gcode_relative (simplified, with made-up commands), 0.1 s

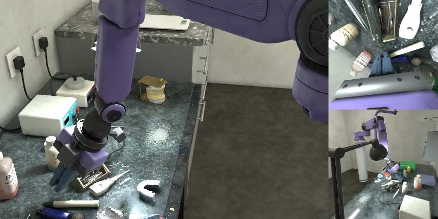R 586 139 44, 38 40 -84, -89 -9 -44, 6. Camera 7 426 583, 59 -62 -51, -72 -69 0

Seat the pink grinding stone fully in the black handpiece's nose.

G91 G1 X0.1 Y0.4 Z-1.9 A-1.8 B-0.2 C-0.9 S0.4
